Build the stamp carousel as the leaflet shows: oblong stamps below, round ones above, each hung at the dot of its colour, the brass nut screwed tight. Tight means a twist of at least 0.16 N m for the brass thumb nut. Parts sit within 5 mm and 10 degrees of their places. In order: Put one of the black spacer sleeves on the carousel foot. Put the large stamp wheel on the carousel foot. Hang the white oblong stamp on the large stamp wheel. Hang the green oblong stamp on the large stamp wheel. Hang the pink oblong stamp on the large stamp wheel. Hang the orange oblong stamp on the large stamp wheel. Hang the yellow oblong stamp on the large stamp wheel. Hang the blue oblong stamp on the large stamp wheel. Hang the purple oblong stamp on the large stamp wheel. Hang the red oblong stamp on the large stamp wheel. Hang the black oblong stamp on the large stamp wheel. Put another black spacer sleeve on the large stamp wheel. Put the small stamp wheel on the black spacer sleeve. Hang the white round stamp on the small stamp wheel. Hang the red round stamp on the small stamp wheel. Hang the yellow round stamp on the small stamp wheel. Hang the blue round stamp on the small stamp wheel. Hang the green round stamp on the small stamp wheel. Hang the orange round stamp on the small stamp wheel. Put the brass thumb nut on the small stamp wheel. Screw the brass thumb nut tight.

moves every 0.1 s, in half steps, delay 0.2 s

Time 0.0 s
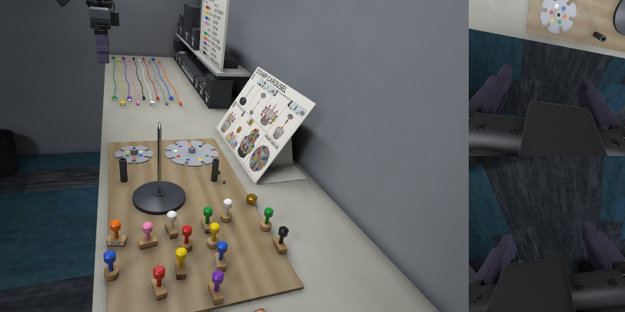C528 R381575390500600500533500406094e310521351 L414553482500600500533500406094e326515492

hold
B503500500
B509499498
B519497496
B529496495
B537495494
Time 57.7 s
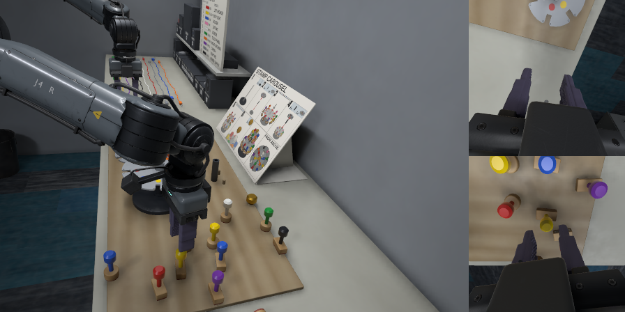C528 R488608367500600500551500414034e410523366 L421592507500600500408500460042e348506544

R500516502
R500532504
R500542504
R500542502500500500467
R500528500
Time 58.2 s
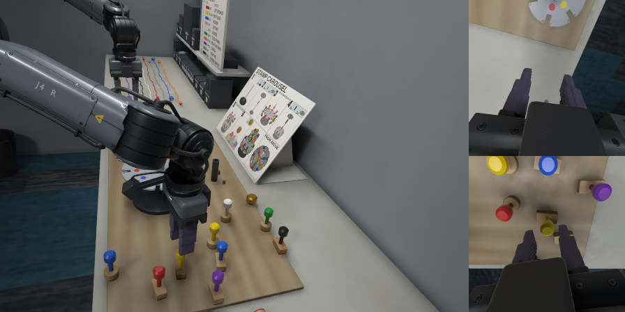C528 R488614368500600500551500414034e411522364 L421592507500600500408500460042e348506544

hold
R500502500
hold
R500500500
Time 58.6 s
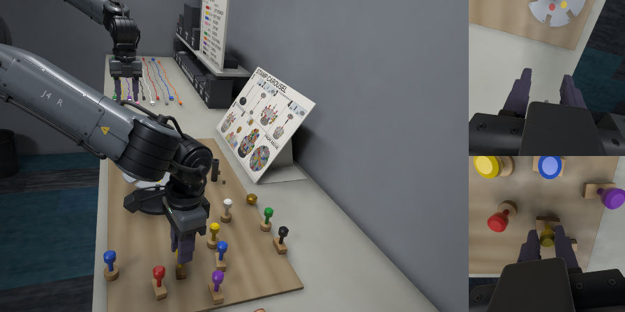C528 R488618368500600500551500414021e412522363 L421592507500600500408500460042e348506544

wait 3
R500486500
R500468500
R498440504500496500500
R495420510500486500500
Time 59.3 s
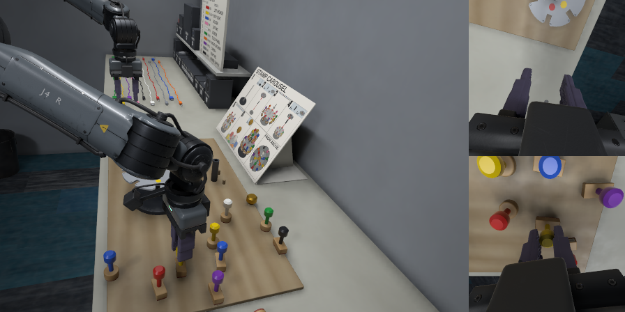C528 R488612368500600500551500414021e411522364 L421592507500600500408500460042e348506544

R483432521500466502500
R474458536500446502500
R468480552500428502500
R462494561500414502500
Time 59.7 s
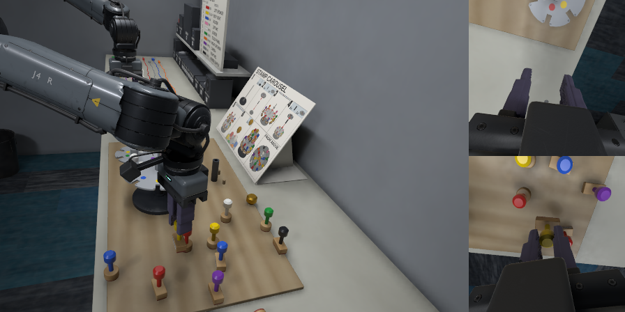C528 R485600373500600500570500429021e407523368 L421592507500600500408500460042e348506544

R460500563500410500500
R458502563502410500500
R458502563502412500500
R464500559502416500500e513484463
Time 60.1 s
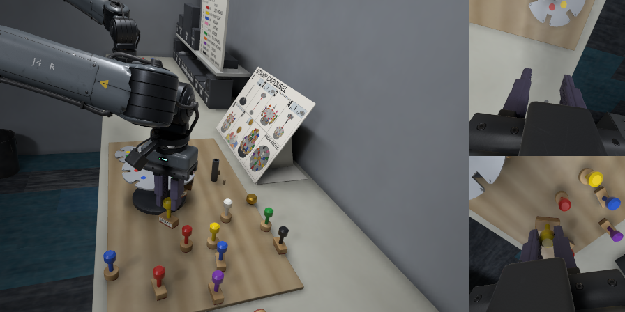C528 R476599386500600499599500489021e406518357 L421592507500600500408500460042e348506544

R471500546500434502500
R478500534500454500500
R489502517502474500500
R496504504
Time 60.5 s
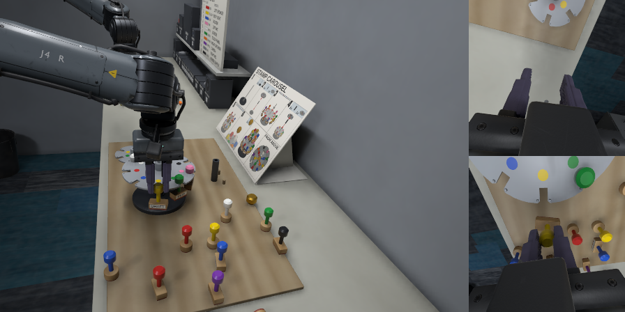C528 R470599397500600499592500539021e409516350 L421592507500600500408500460042e348506544

R500504502500498500500
hold
R500500500
hold
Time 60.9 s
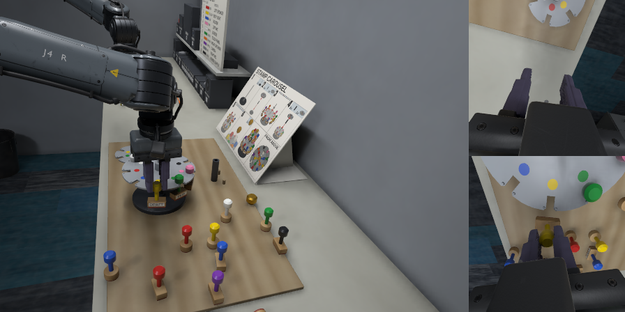C528 R469600398500600500590500543021e410515350 L421592507500600500408500460042e348506544

hold
R500500504500502500500
R499502512
R498506524500502500500
R496510532
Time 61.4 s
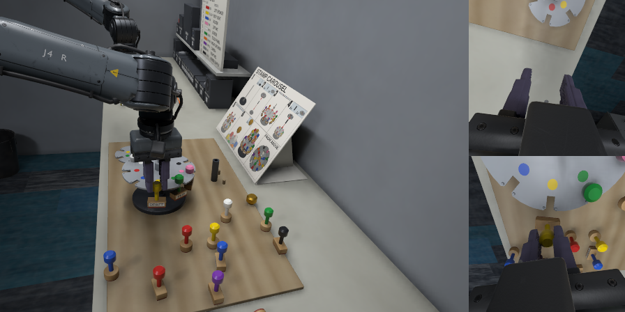C528 R469600399500600500591500542021e410516350 L421592507500600500408500460042e348506544

R494510534
R494510534
R496512526
R497512514500500500513
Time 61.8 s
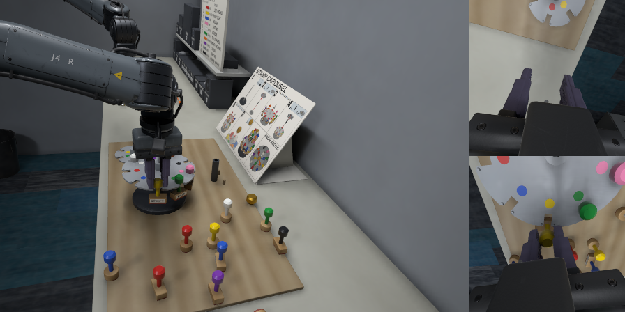C528 R468602405500600500591500542021e411517353 L421592507500600500408500460042e348506544

R498508504
R500506502
hold
hold
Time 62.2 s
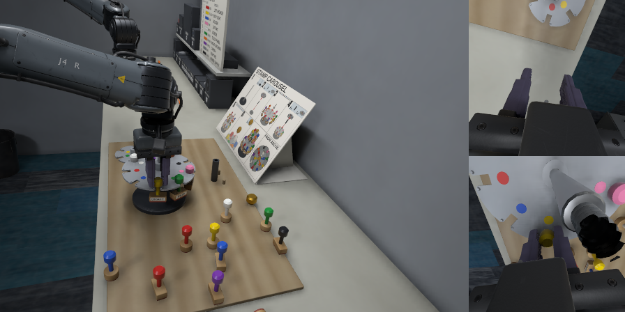C528 R468604408500600500591500542021e412518353 L421592507500600500408500460042e348506544

hold
hold
hold
R500484500
R500470498
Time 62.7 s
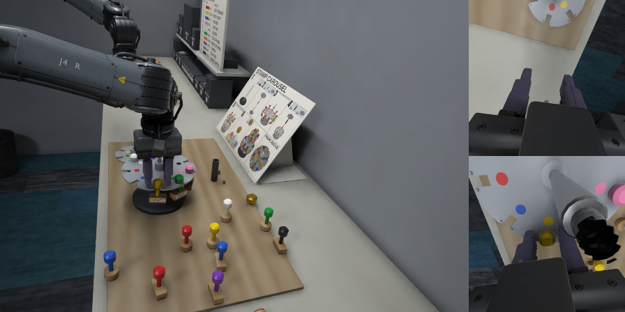C528 R468605408500600500591500542034e412518353 L421592507500600500408500460042e348506544

R506470496500506500500
R515478487500518500500
R534488472500540500500
R551496458500560500500
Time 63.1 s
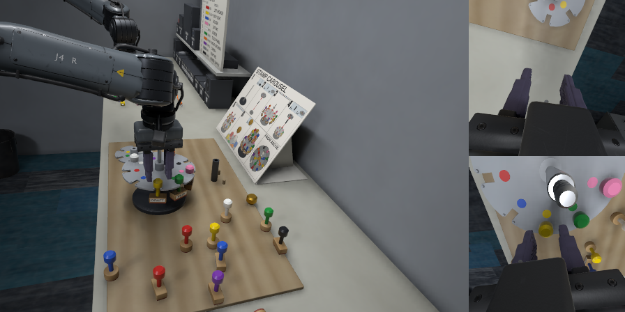C528 R470598406500600500595500532034e409519357 L421592507500600500408500460042e348506544

R566500447500576500500e499524568
R574500439500586502500e509524576
R574500437500590502500e525518568
R576500436498592500500e538514551
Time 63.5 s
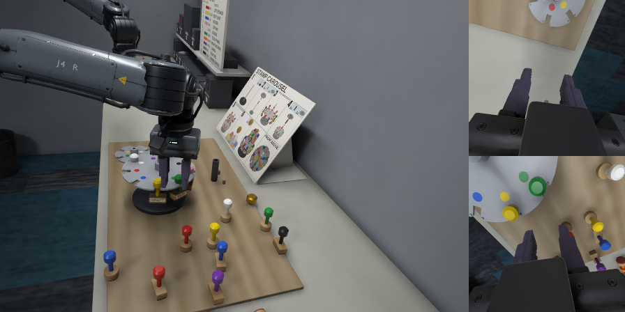C528 R485598394499600501596501473034e409524372 L421592507500600500408500460042e348506544

R576500436498592500500
R576500438498588500500
R570502445498578500500
R559508452498566498500
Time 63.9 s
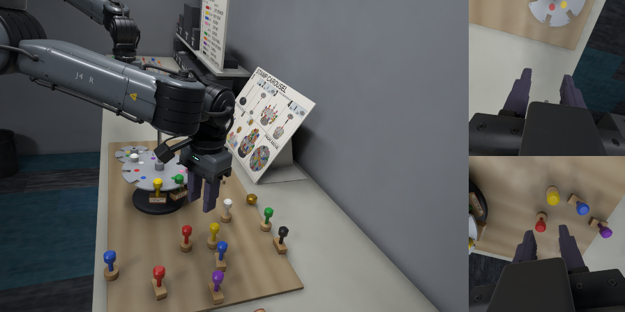C528 R501599380499600501558501418034e419526381 L421592507500600500408500460042e348506544

R538528467498544498500
R519546485498520498500
R508540493498508498500
R502522496
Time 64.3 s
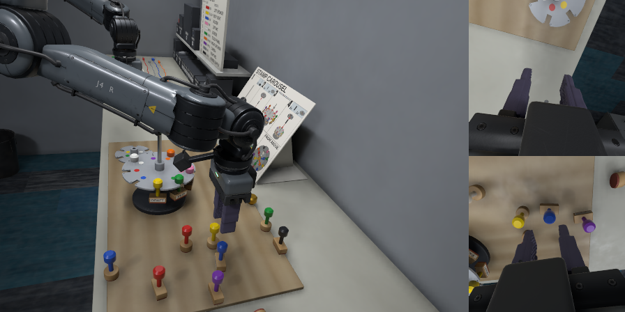C528 R508606375499600500533501405034e426526378 L421592507500600500408500460042e348506544

R500510498
hold
hold
hold
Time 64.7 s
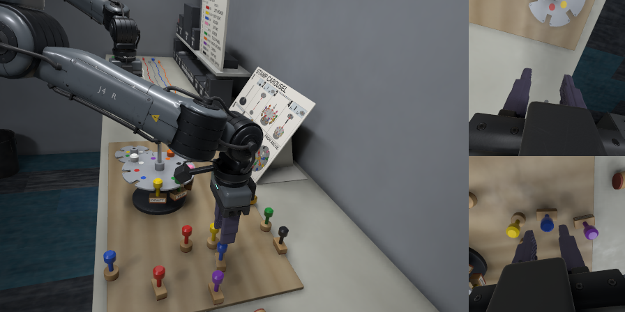C528 R508608374500600500532500405034e426525376 L421592507500600500408500460042e348506544

R500516500
R500532502
R500540502
R502540500500498500466
R502528500
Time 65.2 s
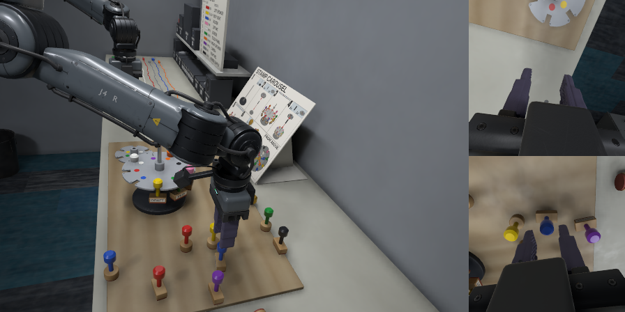C528 R508614375500600500532500405034e428525373 L421592507500600500408500460042e348506544

R500512500
hold
hold
hold
